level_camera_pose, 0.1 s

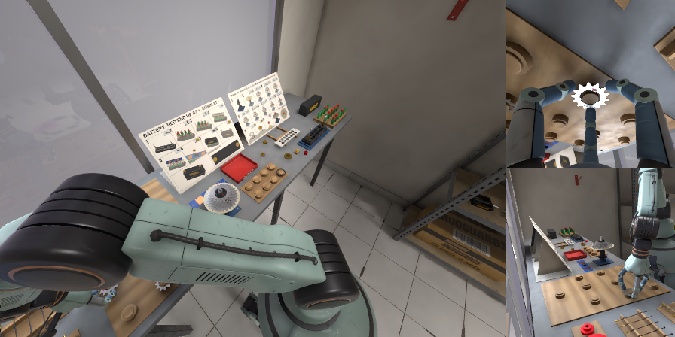R -456 644 89, 2 98 21, -81 -11 58, 53, tips 0 -34 146, 30 17 147, -30 17 147. Base. Camera 673, 0 74 67, 100 0 0
R386661272502598521419489558053t500500500i500500500m500500500 B500500500

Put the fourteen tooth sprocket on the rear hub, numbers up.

R386661273502598521419489558053
